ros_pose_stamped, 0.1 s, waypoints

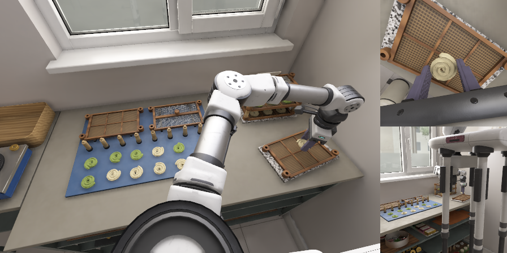R 536 -523 848, -1 0 -100, 83 -56 -1, 45. Base. Head -10 50. Camera 246 -13 1402, 63 -11 -77, -18 -98 0
pose: {position: {x: 0.5356, y: -0.5232, z: 0.8482}, orientation: {x: -0.884, y: -0.467, z: 0.002, w: 0.003}}
gripper: {position: 0.0454}
base: {forward: 0.0000, left: 0.0000, turn_left: 0.000}
head: {pan: -0.176, tilt: 0.878}

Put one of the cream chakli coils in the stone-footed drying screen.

pose: {position: {x: 0.5130, y: -0.6051, z: 0.8402}, orientation: {x: -0.881, y: -0.473, z: 0.002, w: 0.000}}
gripper: {position: 0.0435}
base: {forward: 0.0006, left: 0.0001, turn_left: 0.001}
head: {pan: -0.167, tilt: 0.878}
